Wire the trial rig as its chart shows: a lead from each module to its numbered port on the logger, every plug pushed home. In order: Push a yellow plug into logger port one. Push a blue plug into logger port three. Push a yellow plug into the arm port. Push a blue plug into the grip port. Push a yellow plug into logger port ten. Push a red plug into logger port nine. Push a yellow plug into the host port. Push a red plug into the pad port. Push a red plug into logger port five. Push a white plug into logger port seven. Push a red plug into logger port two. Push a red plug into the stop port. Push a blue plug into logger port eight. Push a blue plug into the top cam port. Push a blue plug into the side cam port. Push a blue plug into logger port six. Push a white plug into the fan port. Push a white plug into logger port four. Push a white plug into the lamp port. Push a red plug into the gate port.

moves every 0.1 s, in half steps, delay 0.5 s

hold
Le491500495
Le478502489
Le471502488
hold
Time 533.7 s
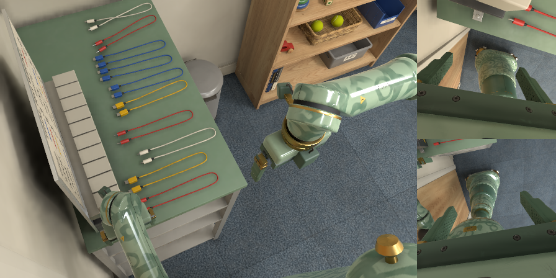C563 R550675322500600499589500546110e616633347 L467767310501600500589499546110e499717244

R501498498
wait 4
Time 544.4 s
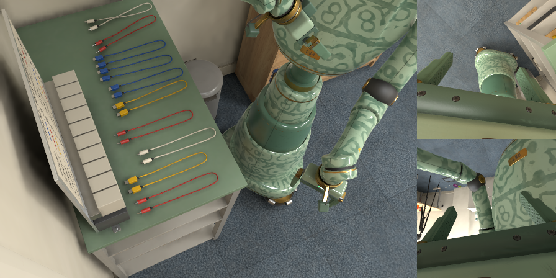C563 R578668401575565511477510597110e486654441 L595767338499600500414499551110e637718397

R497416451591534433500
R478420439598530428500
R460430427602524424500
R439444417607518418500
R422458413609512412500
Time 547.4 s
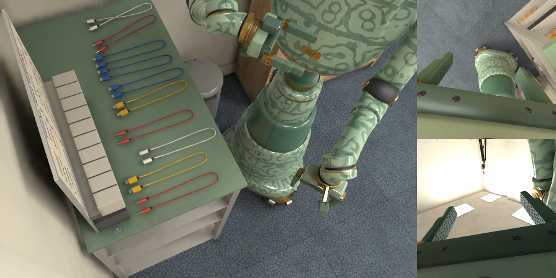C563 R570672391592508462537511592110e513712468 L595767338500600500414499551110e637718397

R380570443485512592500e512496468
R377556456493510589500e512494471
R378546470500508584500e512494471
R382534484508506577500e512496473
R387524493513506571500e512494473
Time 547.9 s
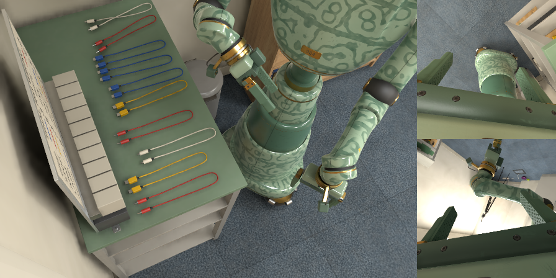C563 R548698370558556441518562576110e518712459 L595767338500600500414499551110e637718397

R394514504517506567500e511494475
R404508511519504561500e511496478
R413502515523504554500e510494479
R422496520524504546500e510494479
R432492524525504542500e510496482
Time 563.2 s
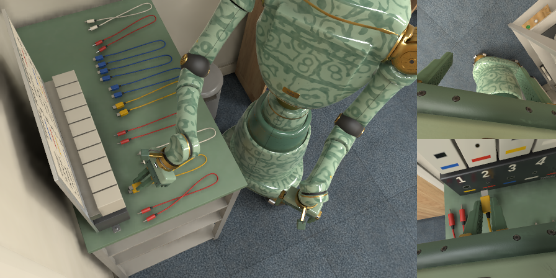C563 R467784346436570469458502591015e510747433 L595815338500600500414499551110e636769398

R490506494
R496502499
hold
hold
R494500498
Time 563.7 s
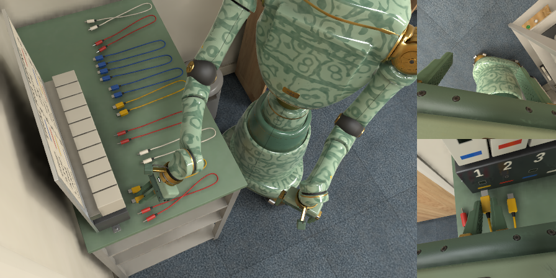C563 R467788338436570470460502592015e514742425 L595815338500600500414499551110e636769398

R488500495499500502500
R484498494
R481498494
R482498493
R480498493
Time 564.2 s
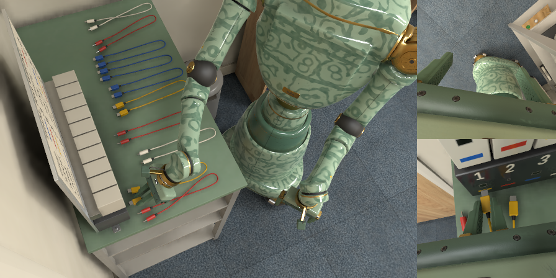C563 R466789337436571470460502592015e514742424 L595815338500600500414499551110e636769398

R478500492
R475498492
hold
hold
R488498498
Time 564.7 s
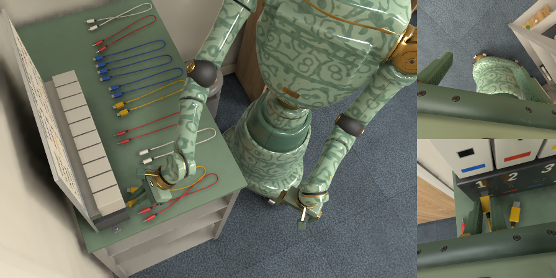C563 R462789336436570470460503592015e514738421 L595815338499600500414499551110e636769398

R493498499
R499498502
R502498504
hold
hold
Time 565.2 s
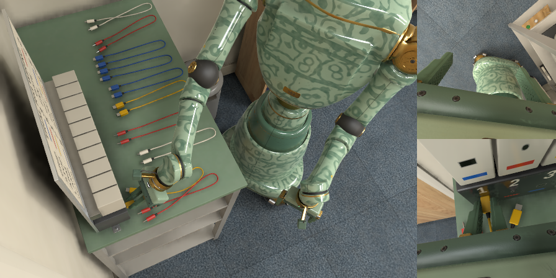C563 R461789335436571470460502592015e514736420 L595815338499600500414499551110e636769398

hold
R502498504502500501510
R503498503502500501507
R503498503500502500500
hold
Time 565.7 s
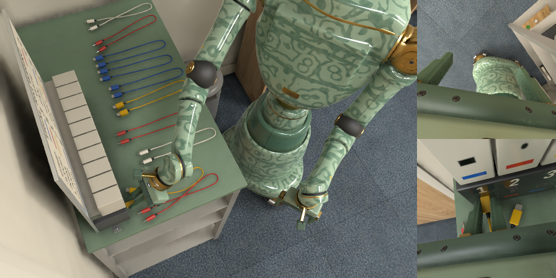C563 R461789335436570469460503591015e513738421 L595815338500600500414499551110e636769398

R503492503500500500500
R509478505
R512470510
R509476518
R501486530
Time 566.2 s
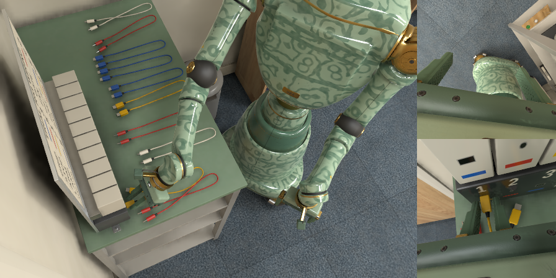C563 R461789335435570470460503592022e514738421 L595815338499600500414499551110e636769398

R495496546e477528549
R490500568e470536569
R485502592e468544591
R482504608e469544605
R479502614
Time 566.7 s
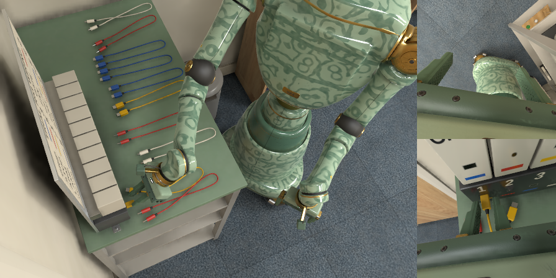C563 R463784338435570470460502591022e511743427 L595815338499600500414499551110e636769398

R479502614501500498500
R479502614
R479504614e475502613
R480504617e475490615
R480504617e478478615
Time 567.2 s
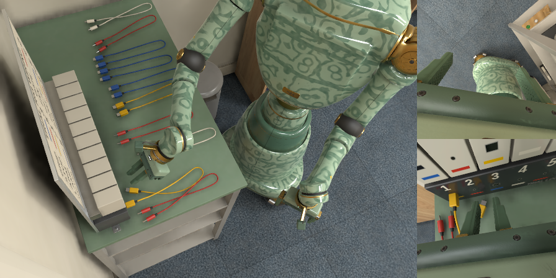C563 R460784360435570469459502591022e503753451 L595815338499600500414499551110e636769398

R478502615e480468617
R479502614e481456615
R480504617e482442614
R480502617e482424611
R478502618
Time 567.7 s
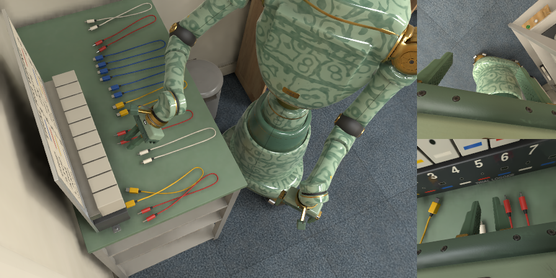C563 R455784389435570469459502591022e497752481 L595815338499600500414499551110e636768398

R478502615
R481504612500500500500e502410584
R483508604e527444576
R485520595
R486522575
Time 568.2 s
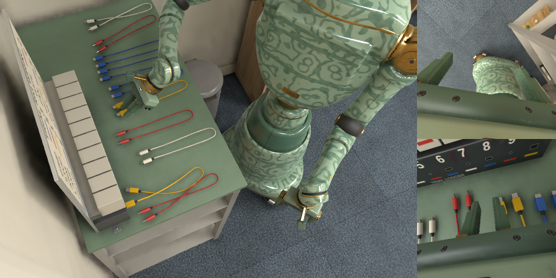C563 R450784419436570469458502591022e492735510 L595815338499600500414499551110e636768398

R490512539
hold
hold
hold
R490516494
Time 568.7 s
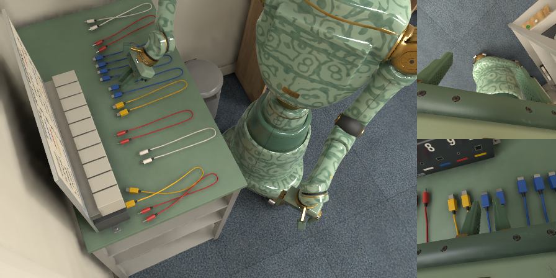C563 R445788445436570468458502591022e497721528 L595815338499600500414499551110e636769398

R478530486502500501500
R475532484
R481528489e487514478
R487522494
R488516495
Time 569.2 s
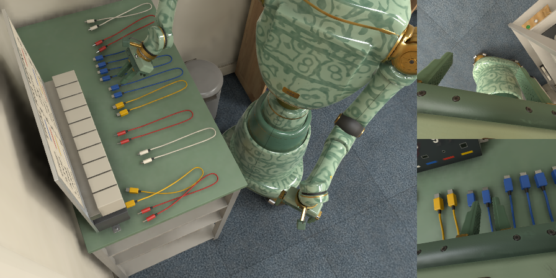C563 R444789447436570469458502591022e497722528 L595815338499600500414499551110e636769398

R494510498
hold
hold
R500502500501500498478
hold
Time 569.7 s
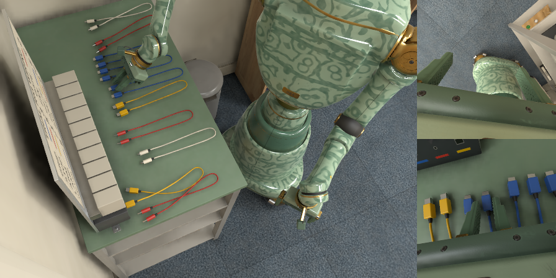C563 R438797444435570469458501591022e495726522 L595815338499600500414499551110e636769398

L500500500
hold
hold
hold
Re514518502
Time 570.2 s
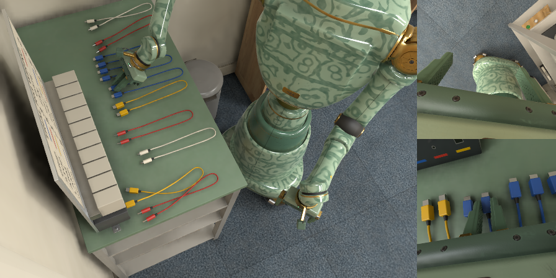C563 R438797444435570469458501591015e494726522 L595815338499600500414499551110e636769398

R500504500e536544507
Re553564506
Re560570501
R503506500e562570492
Re564572484
R504506498500500497500e565572474
R507500498e556558474
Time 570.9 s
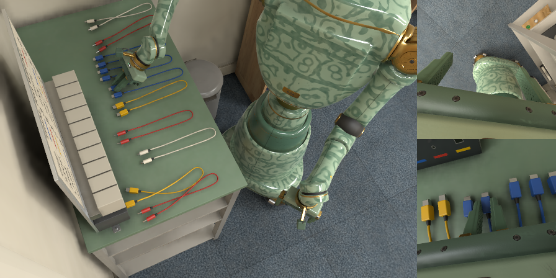C563 R438797444435570469458501591015e500733523 L595815338500600500414499551110e636769398

R511476499e533528489
R514446496e509502505
R513418488e488490505
R509406477e474488496
R506402471e464486487
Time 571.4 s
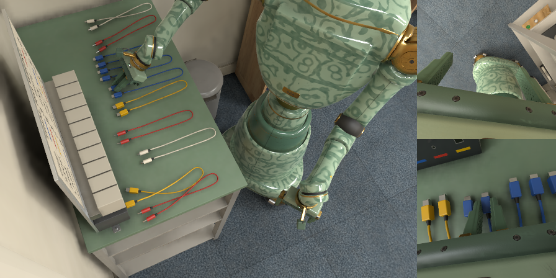C563 R438796444435570469458502591015e516750519 L595815338499600500414499551110e636769398

R505408470e460486482
R507424467e460490476
R507442461e462496470
R509464450e466502460
R512480437e466508447
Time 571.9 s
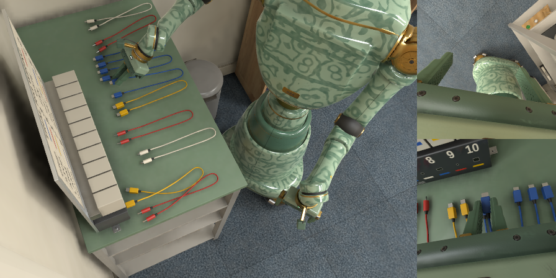C563 R442777440436570469458501591015e513749519 L595815338499600500414499551110e636769398

R516490419
R521496405
R523498396
R524498394497500500500
R525498393
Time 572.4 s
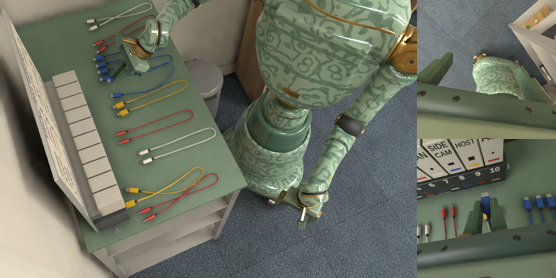C563 R444764428435570469458501591015e504748510 L595815338500600500414499551110e636768398

R525498393
R525498393
R524498394e507498399
R525498400e508492407
R521502410499500502500e511488420
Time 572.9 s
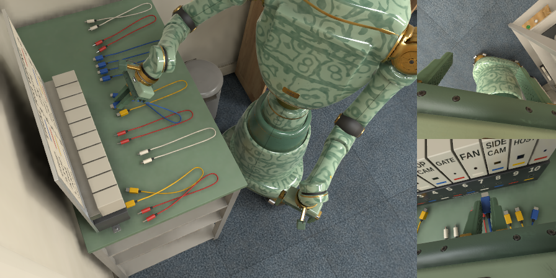C563 R450764402435570470459502591015e500755483 L595815338500600500414499551110e636769398

R518512426e511490438
R514526441
R510544454500498500500
R507562464
R509580468
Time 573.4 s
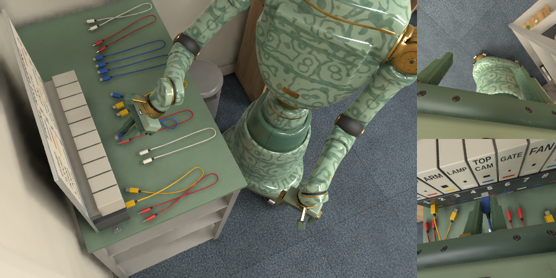C563 R455764376435570470459501591015e503755457 L595815338500600500414499551110e636769398

R509584471
R505568478
R499548486
R489532491
R484522491
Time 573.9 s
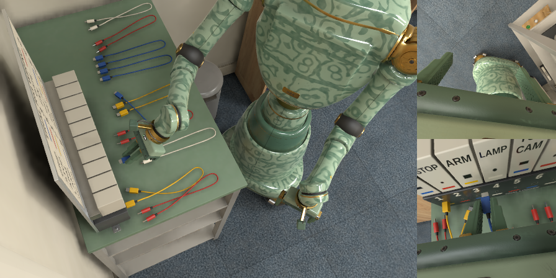C563 R458776363435570470459501591015e505754449 L595815338500600500414499551110e636769398

hold
hold
hold
hold
R493502499501500498500
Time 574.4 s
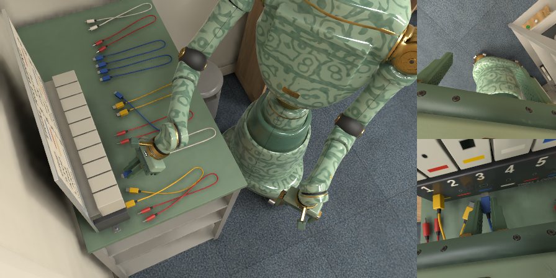C563 R456788358435570470459501591015e507753445 L595815338500600500414499551110e636769398

R487502497
R485500495501502498500
R487498494
R485498493
R482500493
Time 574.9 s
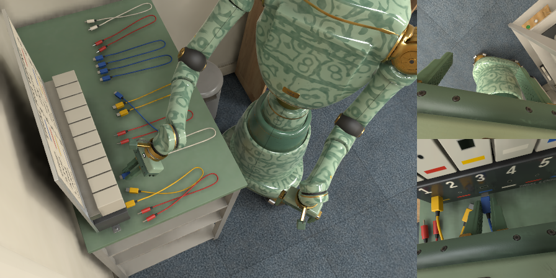C563 R456789358435570470459501591015e506752445 L595815338499600500414499551110e636769398

R480500493
R478500492
R480500493
R485500495
R490500497e492494504
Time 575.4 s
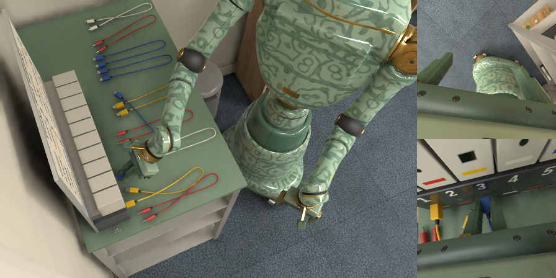C563 R452789356436571471460501592015e505750442 L595815338499600500414499551110e636769398

R494500500
R499500502
R503500503
R503500503
hold
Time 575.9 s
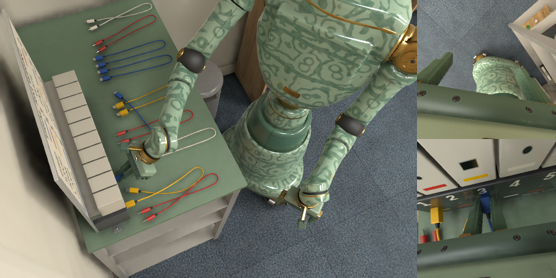C563 R451789356436572471460501592015e505749441 L595815338499600500414499551110e636769398

hold
R503500503500500500510
R503500503500500500507
hold
hold
R503492503
